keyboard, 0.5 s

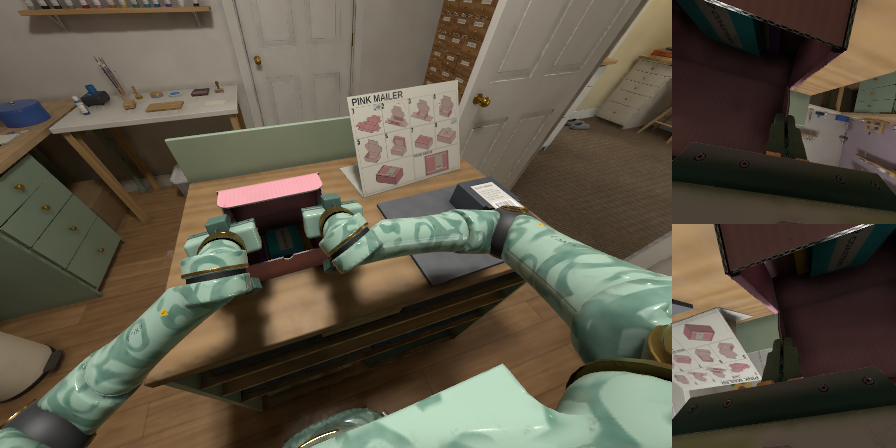R -31 351 388, -25 42 87, -96 -3 -27, 2. L -226 351 326, -34 43 84, -92 2 -38, 2. Base. Head -18 47. Camera 1348, 0 73 68, 100 0 0

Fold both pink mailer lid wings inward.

R> d7 f27 s15 i18 q2 j5 x2 L> d4 f28 s16 i17 e2 j7 x2
